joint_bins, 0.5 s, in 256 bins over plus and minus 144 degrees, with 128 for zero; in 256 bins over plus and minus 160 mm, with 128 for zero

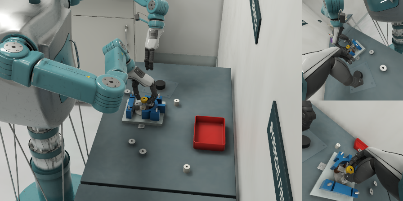R joints 81 10 -95 111 40 -104 112, 419 2 74, 0 0 -100, 97 -24 0, 30, tips 15 24 124, 24 69 126, 6 69 126. L joints 80 61 -82 108 109 -62 -51, 420 201 111, 0 0 -100, 0 100 0, 63, tips 15 -8 124, 24 -86 126, 7 -86 125. Torso joints 344. Base. Camera 600 -1296 1062, -9 79 -61, 99 12 0

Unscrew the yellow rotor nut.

129 130 127 130 127 132 124 19 127 130 128 128 122 128 128 123 128 128 128 128 128 128 128 128 167 128 128 128 128 128 128 128 128 128 128 128 128 128
